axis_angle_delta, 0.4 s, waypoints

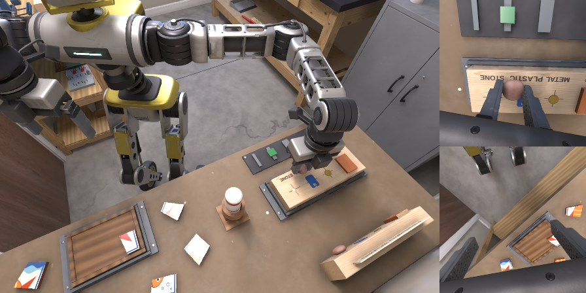R 340 31 243, 0 0 -100, 0 100 0, 110. L 295 576 86, -1 0 -100, -35 94 0, 29. Base. Camera 591 395 613, -54 -7 -84, -10 99 -1

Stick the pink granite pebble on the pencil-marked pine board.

right position: 0.0 0.0 0.0
left position: 4.9 -1.2 -1.3; rotation: -0.03 -0.14 -0.99 3.8; gripper: 0.0
